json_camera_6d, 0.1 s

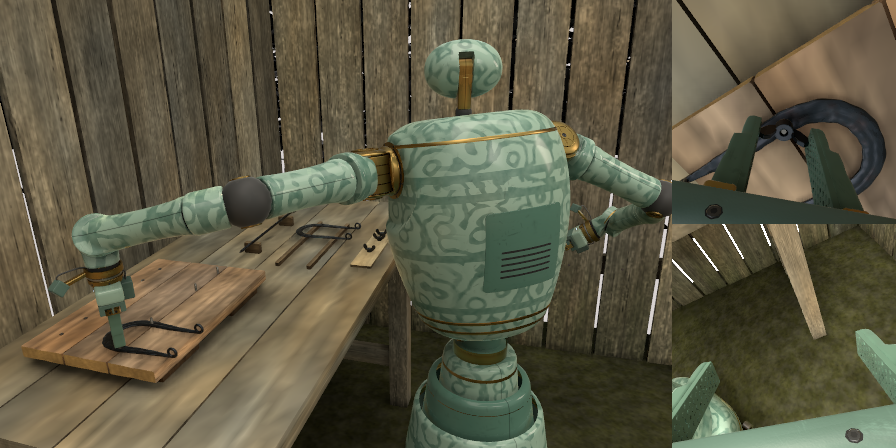R 670 84 1800, -76 43 49, 45 -20 87, 110. L -430 219 1121, 5 94 34, -44 -28 85, 37. Base. Camera 1448, -5 -94 -34
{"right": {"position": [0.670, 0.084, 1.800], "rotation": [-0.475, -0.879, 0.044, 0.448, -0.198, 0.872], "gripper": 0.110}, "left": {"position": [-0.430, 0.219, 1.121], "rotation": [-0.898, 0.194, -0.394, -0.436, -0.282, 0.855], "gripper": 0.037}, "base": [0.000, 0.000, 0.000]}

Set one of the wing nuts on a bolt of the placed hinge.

{"right": {"position": [0.669, 0.083, 1.801], "rotation": [-0.476, -0.879, 0.044, 0.448, -0.199, 0.872], "gripper": 0.110}, "left": {"position": [-0.429, 0.222, 1.122], "rotation": [-0.998, 0.038, 0.052, 0.037, -0.336, 0.941], "gripper": 0.027}, "base": [0.000, 0.000, 0.000]}
